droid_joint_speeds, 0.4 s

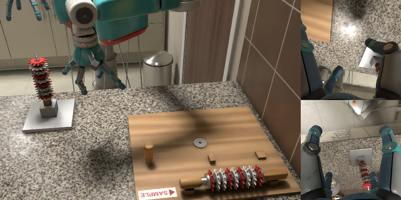R joints 100 13 -52 86 97 -110 5, 350 60 1178, 0 0 -100, 0 100 0, 126, tips 0 -73 123, 72 0 123, 0 72 123, -72 0 123. L joints 73 97 -68 104 -75 90 45, 391 478 1089, -3 -1 -100, 94 35 -3, 62, tips 0 43 123, 96 0 108, 0 -32 114, -96 0 109. Torso joints 499. Base. Camera 801 1115 1568, -57 -57 -59, -70 71 0

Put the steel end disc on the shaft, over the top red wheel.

[0.00, 0.00, 0.00, 0.00, 0.00, 0.00, 0.00, 0.00, 0.000, 0.000, 0.000, 0.000, 0.000, 0.000, 0.000, 0.000, 0.000, 0.000, 0.000, 0.000, -0.39, 0.42, -0.15, -0.11, 0.06, -0.39, -0.64, 0.64, 0.000, -0.027, -0.014, -0.003, 0.000, 0.000, 0.000, 0.017, -0.011, 0.000, 0.000, 0.000, 0.000, 0.000, 0.000, 0.000]
